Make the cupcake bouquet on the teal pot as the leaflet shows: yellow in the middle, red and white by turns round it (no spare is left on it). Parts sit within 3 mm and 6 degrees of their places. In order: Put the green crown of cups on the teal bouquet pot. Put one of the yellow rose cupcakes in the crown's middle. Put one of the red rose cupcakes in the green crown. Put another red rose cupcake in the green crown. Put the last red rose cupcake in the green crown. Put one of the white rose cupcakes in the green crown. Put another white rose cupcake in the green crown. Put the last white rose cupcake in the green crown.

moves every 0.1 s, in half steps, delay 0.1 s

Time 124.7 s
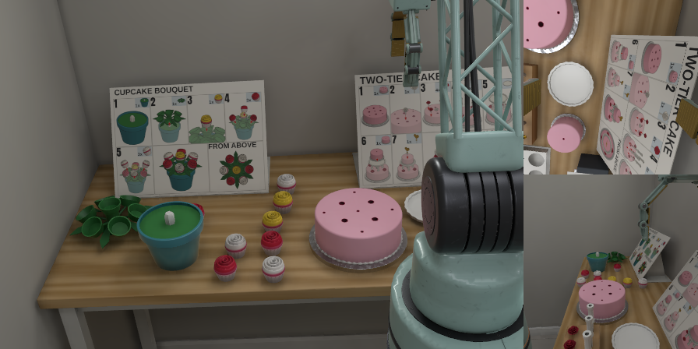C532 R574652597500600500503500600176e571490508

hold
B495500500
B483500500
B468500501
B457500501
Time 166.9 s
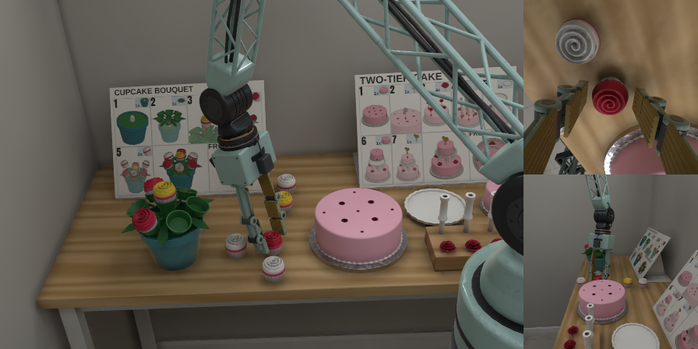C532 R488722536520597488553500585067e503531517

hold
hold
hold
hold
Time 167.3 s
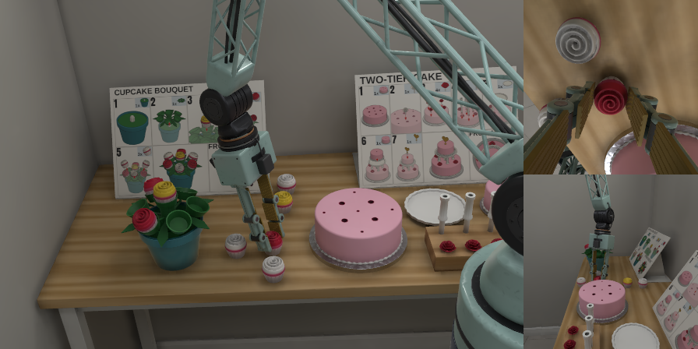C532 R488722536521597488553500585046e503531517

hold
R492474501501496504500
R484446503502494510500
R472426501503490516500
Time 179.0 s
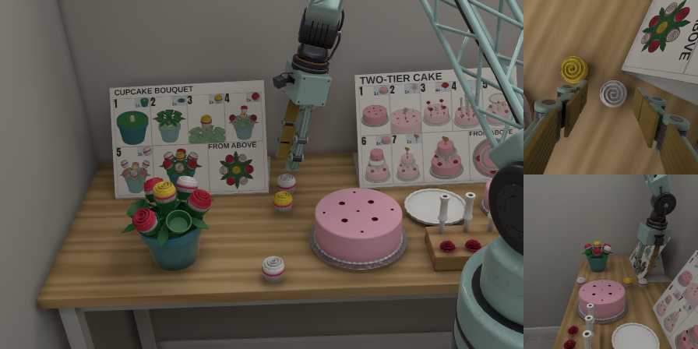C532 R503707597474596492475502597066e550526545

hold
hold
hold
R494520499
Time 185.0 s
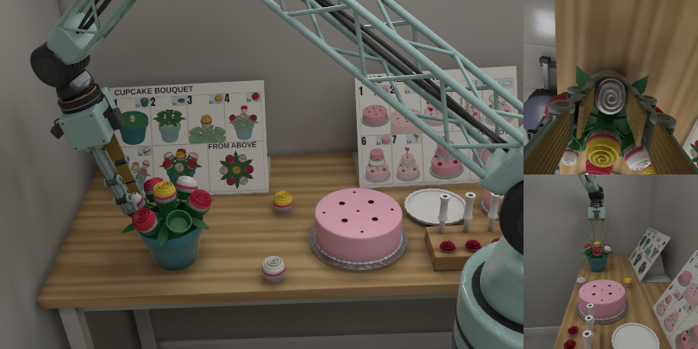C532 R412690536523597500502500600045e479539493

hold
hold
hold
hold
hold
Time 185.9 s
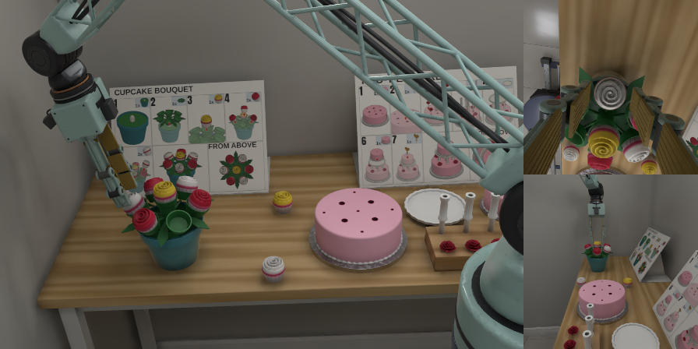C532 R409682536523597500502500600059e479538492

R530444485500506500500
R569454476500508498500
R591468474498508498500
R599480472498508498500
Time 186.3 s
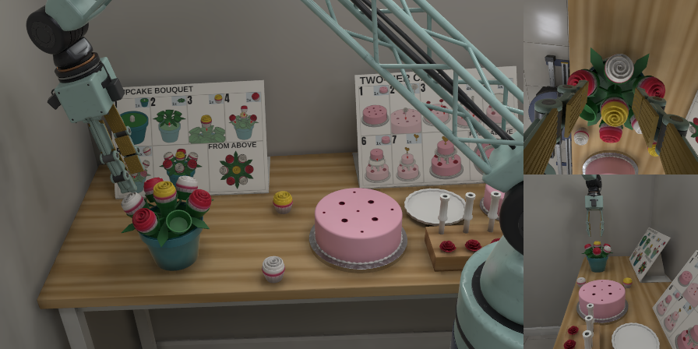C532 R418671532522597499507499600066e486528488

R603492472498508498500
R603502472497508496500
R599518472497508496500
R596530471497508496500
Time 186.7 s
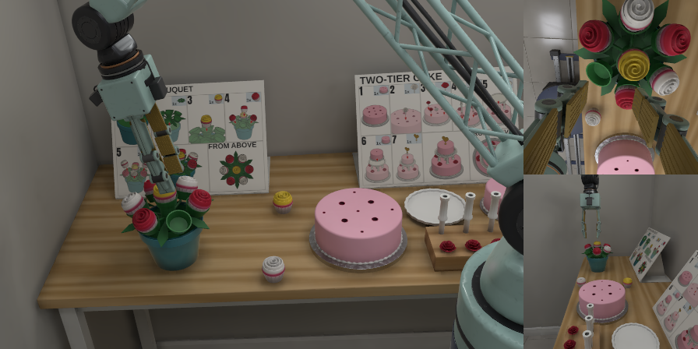C532 R441671526521598498512500599066e501513485

R595538473499508494500
R591548476499510496500
R585556475497510496500
R583560475497508496500
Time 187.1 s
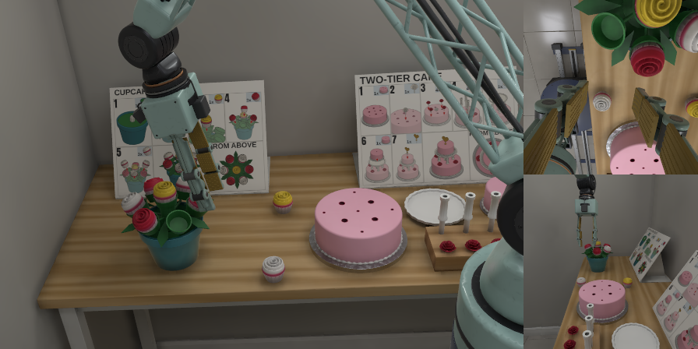C532 R461681520522597496519500598066e508508484

R577566478499508496500
R574572481500508498500
R564578483500508498500
R552578485500506498500
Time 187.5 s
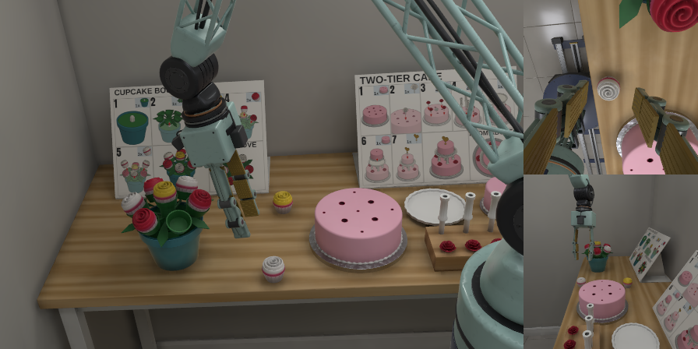C532 R478696516523597494525500597066e508510489

R534562488500504498500
R519544495500504500500
R508522497500502500500
hold
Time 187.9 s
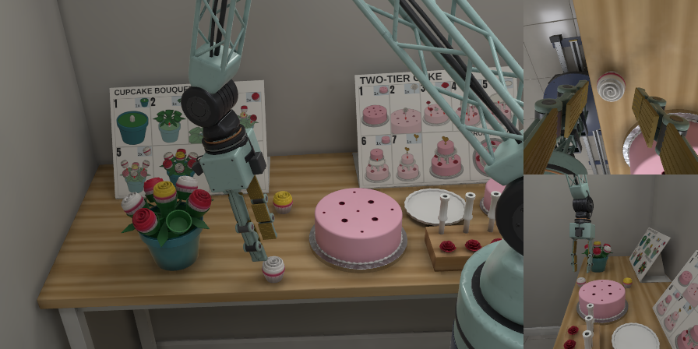C532 R485709513523597493529500596066e503517495

R500500500
R500500500
R500504500
R504518499
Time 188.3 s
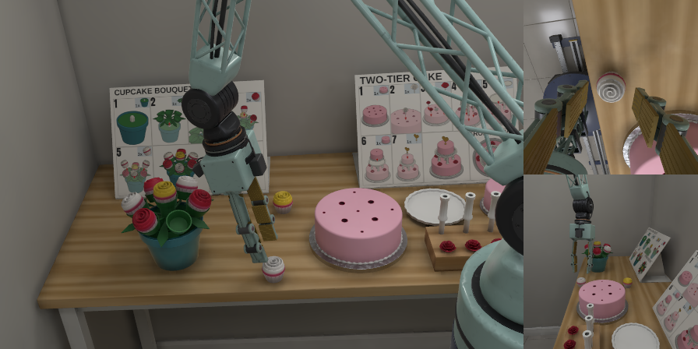C532 R485709513523597493529500596066e502517495

R508534501
R510544500
R512544498
R509538496
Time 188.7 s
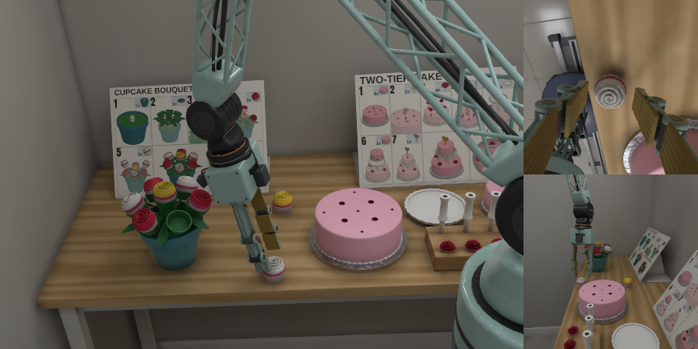C532 R487717513523597493529500596066e498522498

R508530497
R504516497
hold
hold
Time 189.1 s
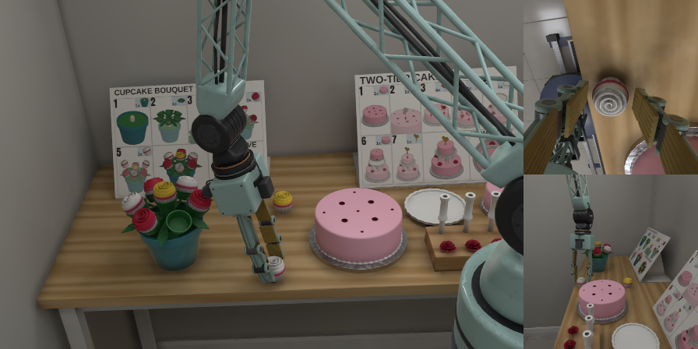C532 R488723513523597493529500596066e495527501

R500498502500500500478
R500500502
R500502500
hold
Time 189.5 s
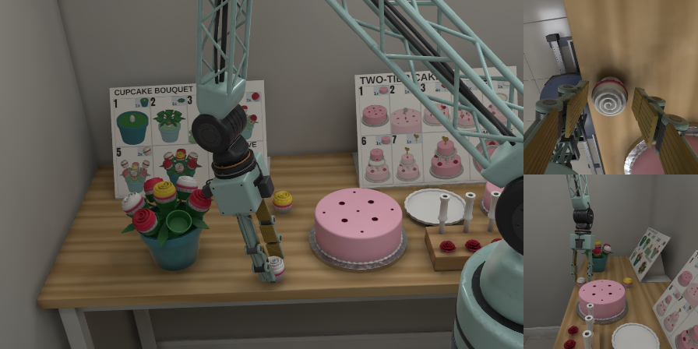C532 R488722513523597493529500596059e495527501

hold
hold
hold
hold
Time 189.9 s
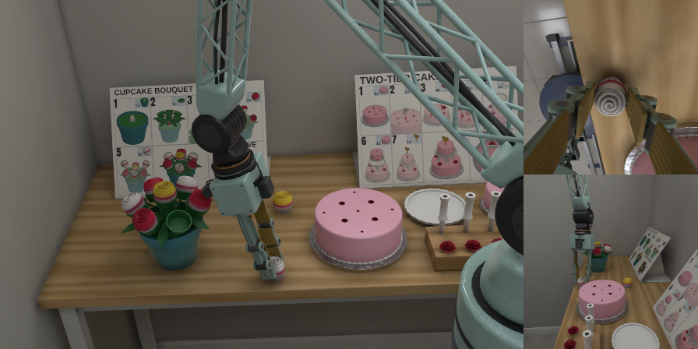C532 R488722513523597493529500596045e495527501

hold
R494474501503504504500
R484448501507508505500
R465428500512514510500
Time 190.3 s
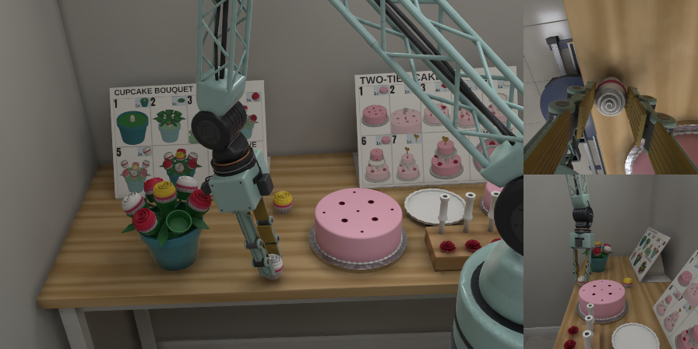C532 R487719513522597494531499595044e496525500

R443426500515520514500
R433426500515524514500
R427430499515524516500
R423434499515524516500
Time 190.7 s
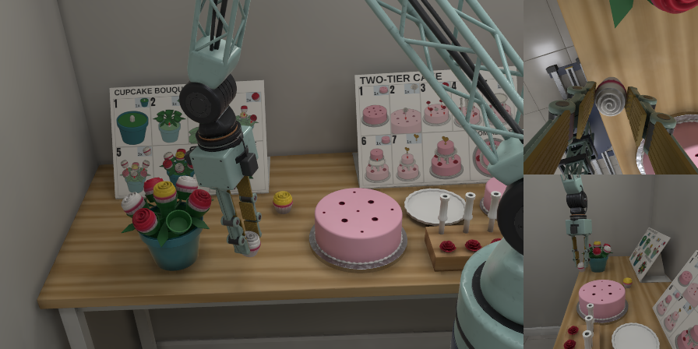C532 R475702513511599502546493589044e505512488

R423434499517524515500
R421440500517524515500
R419444502515524518500
R420452506515522516500
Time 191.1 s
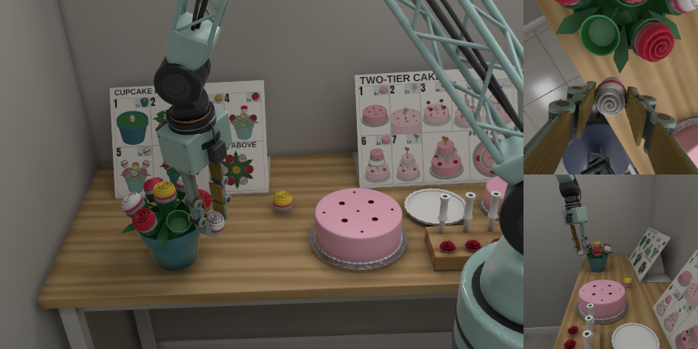C532 R457688513502599514563488577044e510504476

R426468509515518514500
R445494512512512512500
R470512513508508509500
R488514510
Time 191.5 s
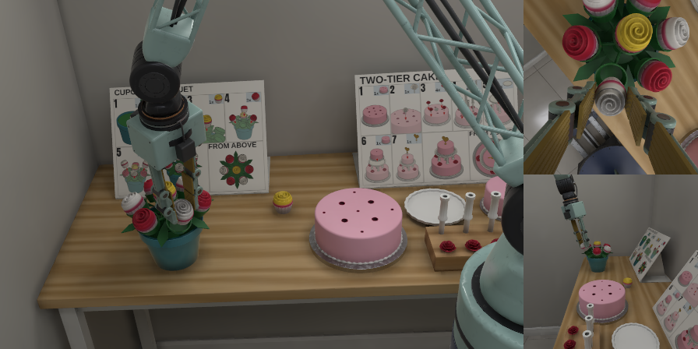C532 R443683515496597523573488567044e508503470

R496506503
hold
hold
R499508506
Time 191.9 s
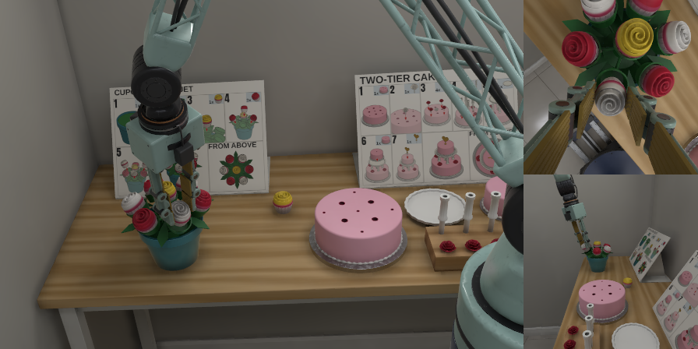C532 R442684515494597524574488567044e507504470

R496518511
R494522511
R495520509
R499514506
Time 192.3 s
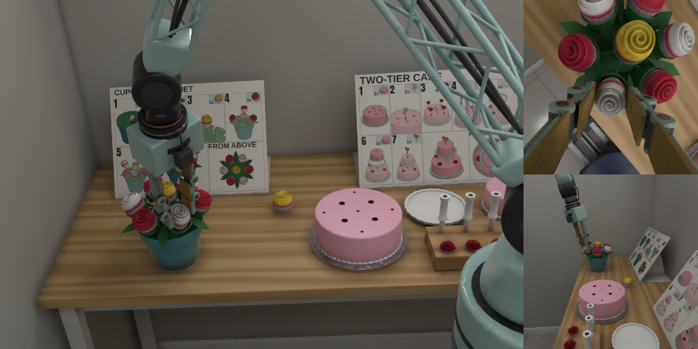C532 R441688517494597523574488567044e505506472

R499508504
R500504502
R500502502500500500515
hold
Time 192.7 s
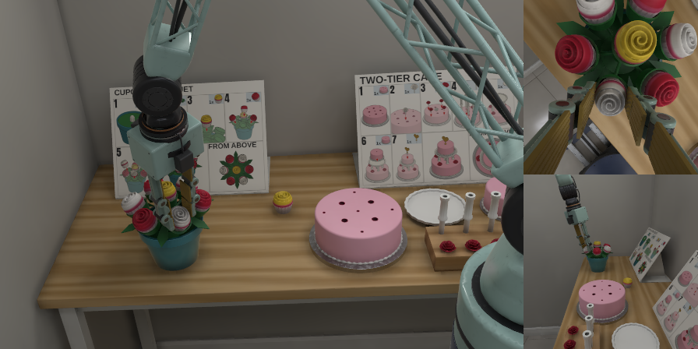C532 R441690518494597523574488567044e503507473

hold
hold
hold
hold
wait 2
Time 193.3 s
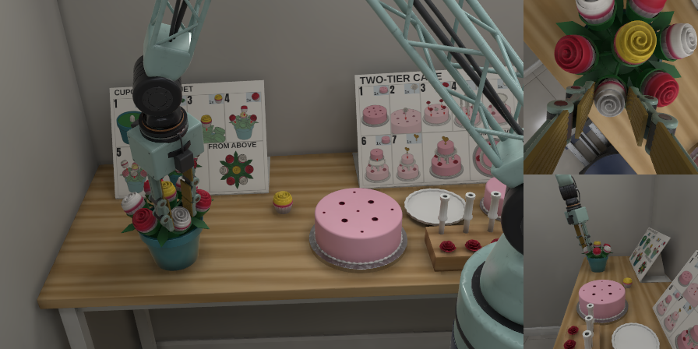C532 R441690518494597523573488567053e503507474

hold
hold
hold
hold
R506472487
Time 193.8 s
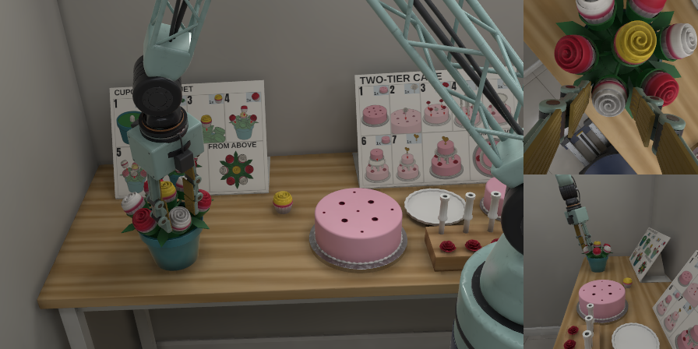C532 R441690518494597523573488567060e503507474

R512442476
R516420473
R511416480
R508406486
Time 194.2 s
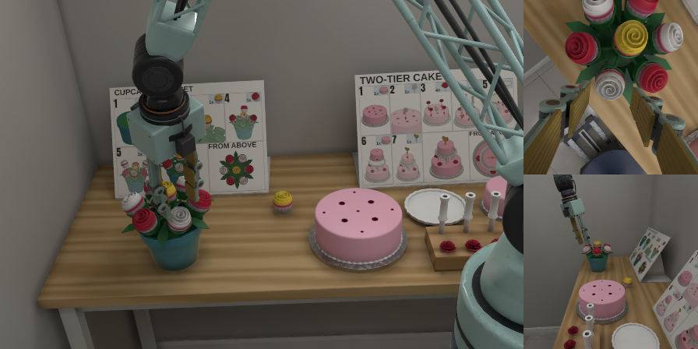C532 R444677514494597524574488567060e511500468

R505400491
R500418498
R500446500
R498474502
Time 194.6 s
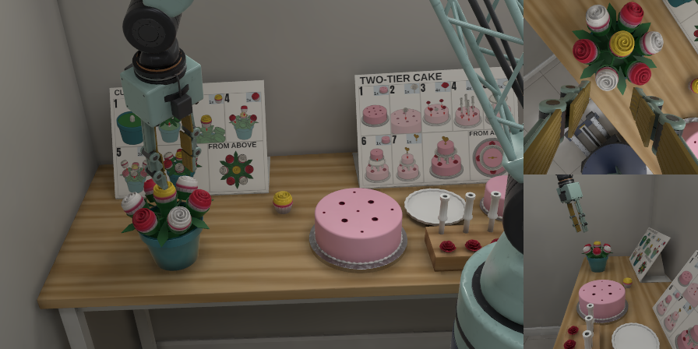C532 R445657512493597524573489567059e525491461

hold
hold
hold
hold
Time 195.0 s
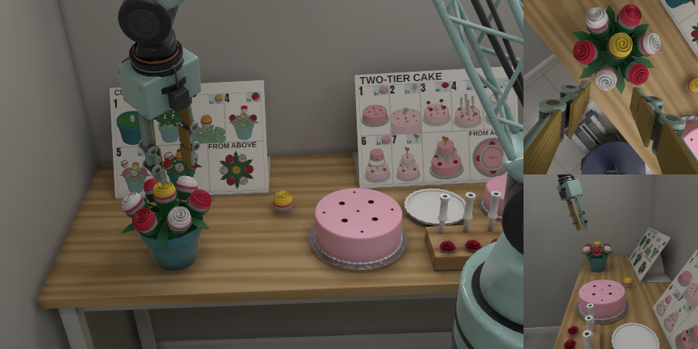C532 R444655512494597523574488567060e527490461

hold
hold
hold
hold
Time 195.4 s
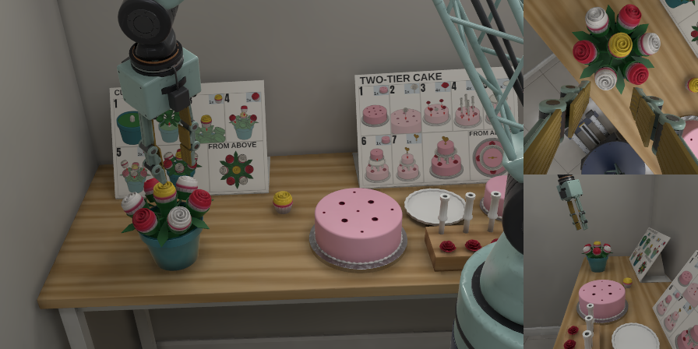C532 R444655512494597523573488567060e527490461

hold
hold
hold
hold
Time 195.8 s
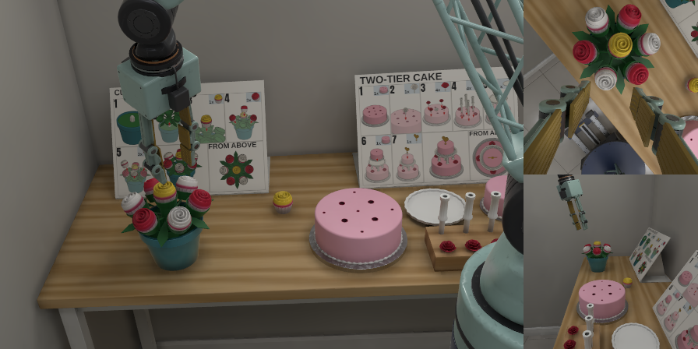C532 R444655512494597523573488567060e527490461

done
